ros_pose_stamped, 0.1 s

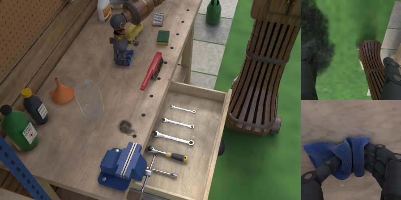R 424 -750 184, 4 1 -100, 99 13 4, 47, tips 0 -30 145, 23 34 147, 0 34 147, -23 34 147. L 435 369 454, 0 0 -100, 0 -100 0, 126, tips 0 76 145, 23 -74 147, 0 -74 147, -23 -74 147. Camera 1517 -177 1350, -58 -23 -78, -32 95 -5
right_pose: {position: {x: 0.4241, y: -0.7503, z: 0.1836}, orientation: {x: 0.658, y: 0.753, z: 0.017, w: 0.009}}
right_gripper: {position: 0.0470}
right_thumb: {thumb_x: 0.0000, thumb_y: -0.0303, thumb_z: 0.1452}
right_index: {index_x: 0.0230, index_y: 0.0343, index_z: 0.1469}
right_middle: {middle_x: 0.0000, middle_y: 0.0344, middle_z: 0.1472}
right_ring: {ring_x: -0.0230, ring_y: 0.0344, ring_z: 0.1469}
left_pose: {position: {x: 0.4354, y: 0.3694, z: 0.4541}, orientation: {x: -1.000, y: 0.001, z: 0.000, w: 0.000}}
left_gripper: {position: 0.1261}
left_thumb: {thumb_x: 0.0000, thumb_y: 0.0757, thumb_z: 0.1449}
left_index: {index_x: 0.0230, index_y: -0.0741, index_z: 0.1465}
left_middle: {middle_x: 0.0000, middle_y: -0.0741, middle_z: 0.1465}
left_ring: {ring_x: -0.0230, ring_y: -0.0741, ring_z: 0.1465}

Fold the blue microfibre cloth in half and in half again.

right_pose: {position: {x: 0.4251, y: -0.7502, z: 0.1860}, orientation: {x: 0.658, y: 0.753, z: 0.018, w: 0.010}}
right_gripper: {position: 0.0709}
right_thumb: {thumb_x: 0.0000, thumb_y: -0.0483, thumb_z: 0.1452}
right_index: {index_x: 0.0230, index_y: 0.0418, index_z: 0.1468}
right_middle: {middle_x: 0.0000, middle_y: 0.0416, middle_z: 0.1459}
right_ring: {ring_x: -0.0230, ring_y: 0.0413, ring_z: 0.1462}
left_pose: {position: {x: 0.4361, y: 0.3694, z: 0.4537}, orientation: {x: -1.000, y: 0.001, z: 0.000, w: 0.000}}
